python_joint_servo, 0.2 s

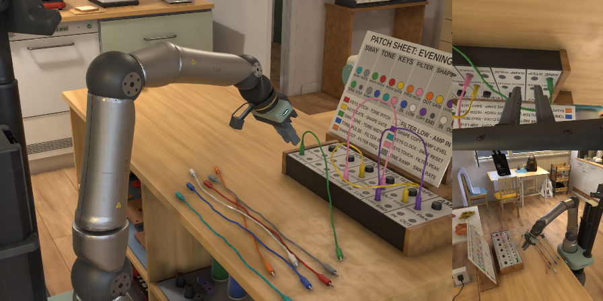R joints -21 4 -2 101 -18 42 22, 569 135 135, 58 -2 -81, -9 99 -9, 18. Torso joints 270. Base. Camera -234 -982 677, 45 80 -39, 87 -49 0
arm.servo_j([-0.362, 0.074, -0.028, 1.768, -0.316, 0.734, 0.390])
arm.gripper.move(0.018)
torso.move(0.270)
base.move(0.000, 0.000, 0.000)

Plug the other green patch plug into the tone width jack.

arm.servo_j([-0.280, 0.137, -0.039, 1.635, -0.176, 0.997, 0.023])
